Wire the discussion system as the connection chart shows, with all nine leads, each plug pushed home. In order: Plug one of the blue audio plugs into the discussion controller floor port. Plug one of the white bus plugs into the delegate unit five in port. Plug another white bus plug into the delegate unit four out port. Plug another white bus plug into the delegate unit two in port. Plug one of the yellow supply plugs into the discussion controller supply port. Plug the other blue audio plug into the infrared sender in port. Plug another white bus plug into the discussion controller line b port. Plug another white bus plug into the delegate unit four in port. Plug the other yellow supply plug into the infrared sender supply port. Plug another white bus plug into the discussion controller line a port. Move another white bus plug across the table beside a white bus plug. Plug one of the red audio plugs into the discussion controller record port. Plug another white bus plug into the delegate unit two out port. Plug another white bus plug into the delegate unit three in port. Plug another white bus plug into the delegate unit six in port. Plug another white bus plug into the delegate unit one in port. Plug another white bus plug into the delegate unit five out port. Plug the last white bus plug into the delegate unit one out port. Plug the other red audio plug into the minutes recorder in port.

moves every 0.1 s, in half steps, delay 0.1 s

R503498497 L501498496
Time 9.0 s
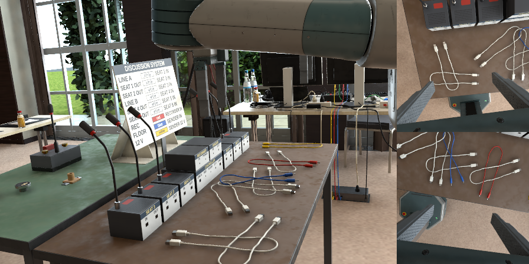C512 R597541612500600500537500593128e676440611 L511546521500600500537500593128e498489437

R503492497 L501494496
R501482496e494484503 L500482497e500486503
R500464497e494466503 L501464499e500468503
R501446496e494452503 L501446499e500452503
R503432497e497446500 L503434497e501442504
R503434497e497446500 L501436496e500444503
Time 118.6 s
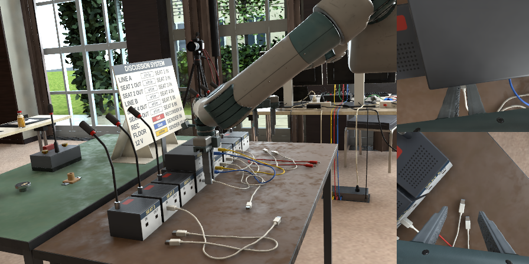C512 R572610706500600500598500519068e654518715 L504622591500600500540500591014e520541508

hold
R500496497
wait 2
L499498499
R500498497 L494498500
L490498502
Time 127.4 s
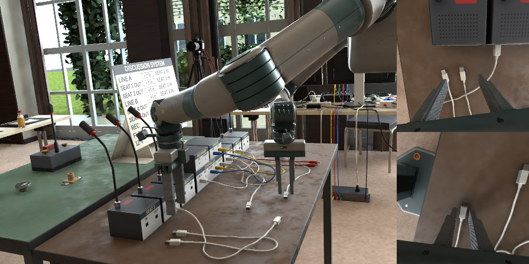C512 R567625567501600500403501524033e582548650 L480610510500600500528500596068e529519445

R563456607500440500500
R576468625500428500500 L503498503
R582476633500424500500
R584478635501422499500
R584480635501420499500
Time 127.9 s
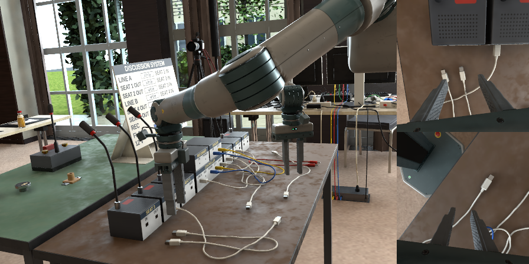C512 R579616588499600500401499483034e585536671 L480610510500600500528500596068e529519445

R584480635501420499500
R585480636501420499500e566406615
R585480636501420499534e589412615
R578480635501422499500e626432614
R568480631501426499500e655448607
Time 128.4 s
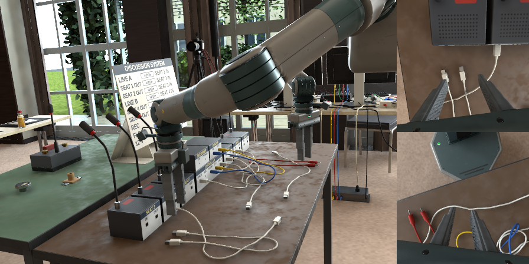C512 R596612616499600500427500432039e598518696 L480610510500600500528500596068e529519445

R551484614500438500500e651456586
R535488590500452500500e624462562
R519492555500470500500e575474534
Re536488515
R503498508
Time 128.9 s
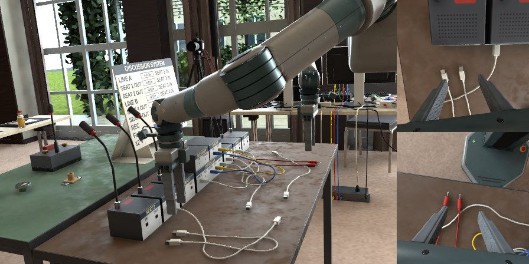C512 R606609638500600500461500408068e626509713 L481610511500600500528500596068e529519445

hold
hold
hold
R508518500501496499466 L503496500
R514540500501492499500
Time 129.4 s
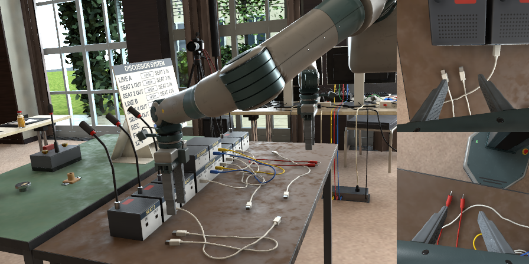C512 R606609639500600500463500407068e628509714 L480610511500600500528500596068e529519445

R517564500500488500500e507540487
R516578498501490501500e521560484
R511578500e521558484
R507568499
R503550500
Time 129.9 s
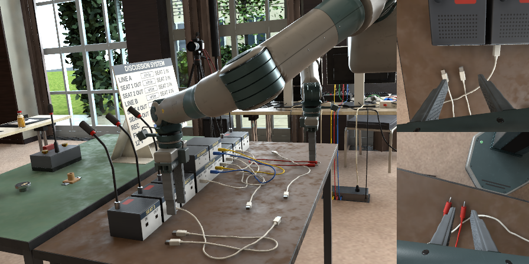C512 R609623639501600501469501405034e630518712 L480610511500600500528500596068e529519445

R501534499
R494520503
R490510504
R490502504
R493498501500500500466
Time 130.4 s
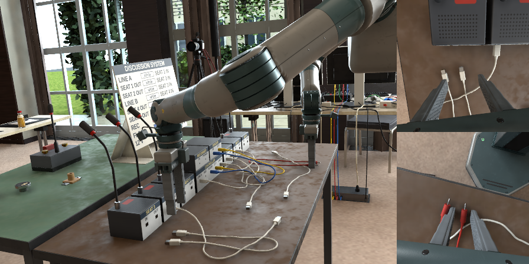C512 R608629639500600501469501405034e630522710 L480610510500600500528500596068e529519445

hold
hold
hold
R503496500
R503474500 L501498499499498501500
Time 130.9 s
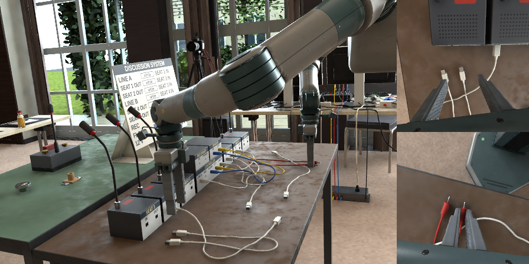C512 R607629640500600501469501405012e629521710 L480610510500600500528500596068e529519445

R501448499 L500496500499496501500
R494422497500506500500
R486408495500518500500
R462402482500542500500
R436404468500568500500
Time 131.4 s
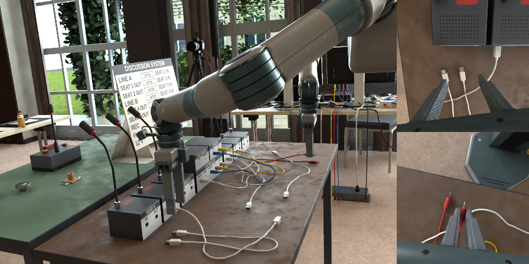C512 R605616639500600501463501407012e630516712 L480609510500600500526500596068e529519445

R415418459500590500500
R400436453500604500500
R395460450500612500500e419522460
R393478449500614500500
R393490449499616501500
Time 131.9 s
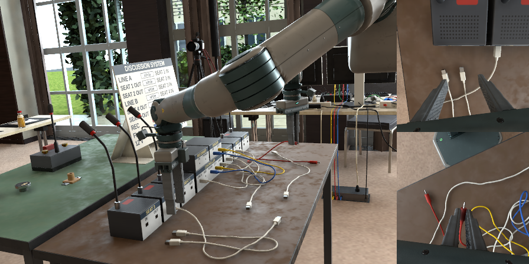C512 R586602630501600501413501451012e617516708 L480610510500600500526500596068e529519445

R393494449499616501500
R393496449499616501500
R393498449500614503500
R393498449501614501500 L503498500
R393498449501614501500
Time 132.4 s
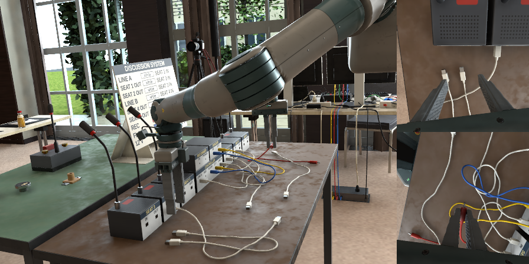C512 R563602620501600500405501532012e603525696 L480609510500600500526500596068e529519445

R393498449500614503500e440536424
R393502449500616503500e442534421
R393510452500616503500
R393520452499616501500
R393538452499614501500
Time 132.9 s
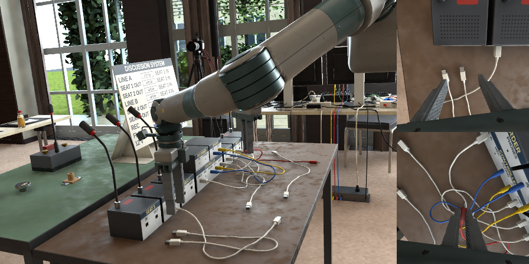C512 R540603609501600500461501592012e590533680 L480610510500600500526500596068e529519445

R395552453500612503500
R403560459501600501500
R413562469501582504500
R428560488501556504500
R441558504501532504500
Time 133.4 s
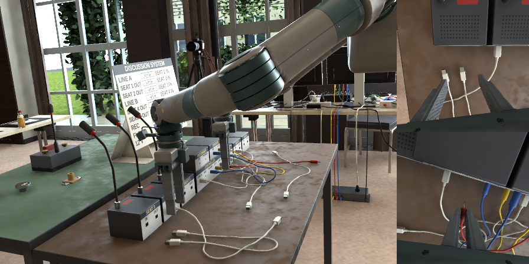C512 R519614600501600499531500595012e582543659 L480610510500600500526500596068e529519445

R451544513
R461528517500504503500
R475514514
hold
R497500503
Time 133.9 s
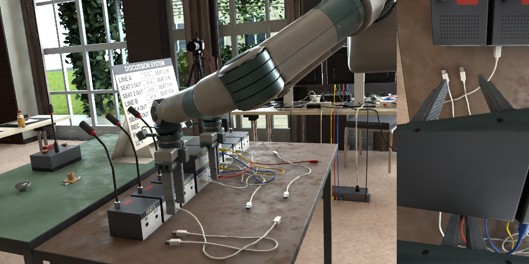C512 R510622602500600499540500591012e579544651 L480610510500600500527500596068e529519445

hold
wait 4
R501496501
R497496503
R493496504
R492496506
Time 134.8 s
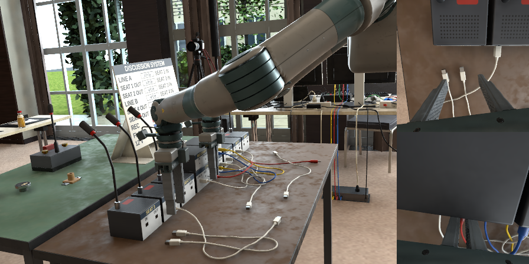C512 R509622602500600499540500592012e579544651 L480610510500600500526500596068e529519445

R489496506
R490496507
R489498509
R487496507e487488496
R485496507
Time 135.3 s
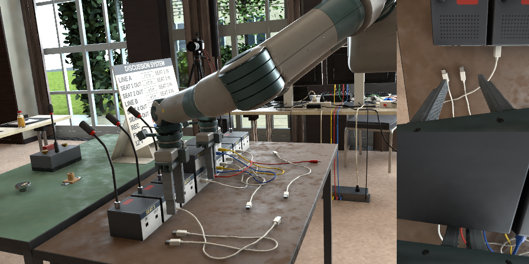C512 R507622604501600499540500592012e578543650 L480609510500600500526500596068e529519445

R485496507
R485496507
R483496509
R480496509
R480496509
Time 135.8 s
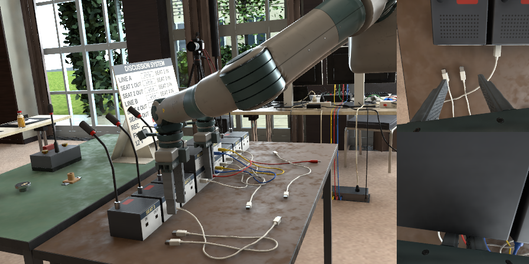C512 R505621604502600499540500591012e576541649 L480609510500600500526500596068e529519445

hold
hold
L503502500500500500466
L507518499
L514540497
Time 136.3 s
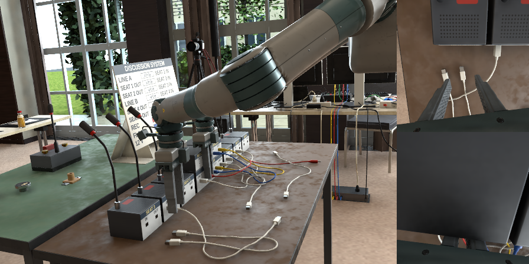C512 R505622605502600499540500592012e575541649 L480610510500600500526500596038e529519445

L517562497
L517578497
L511576497
L507566499
L503550500501500501500
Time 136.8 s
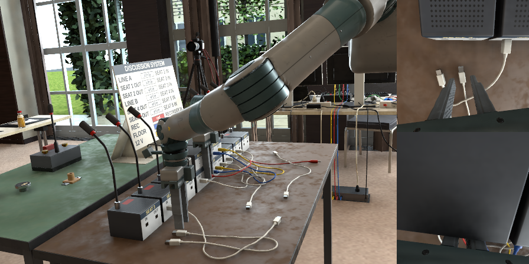C512 R505622605502600499540500591012e575541649 L483623509500600500527500596034e531524446

R489496506 L501536501
R494496503 L500520500
R500496500500500506514 L500508500500500500466
hold
hold
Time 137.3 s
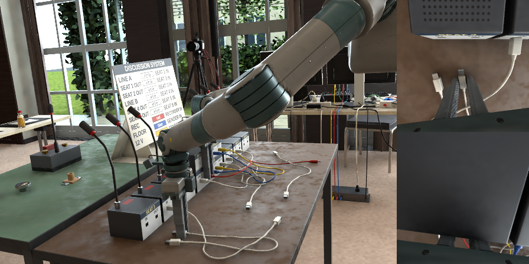C512 R504621604501600499540500591026e576541649 L483630509500600500526500596014e532528448

R504498501
R507494501 L500494503
R510472498 L489480506
R516444498500500500508 L473464510e482484513
R523410505 L452450515
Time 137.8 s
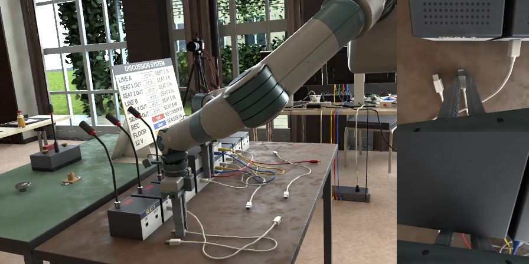C512 R505619604500600499540501591026e576541650 L482628510500600500526500596014e531528448

R531388514 L439442519
R540372522 L444428526
R546362531500500497500e499450561 L465422533499502501500
R549356536e499442564 L506440556499506501500
R553356540e494414575 L545470583499512501500
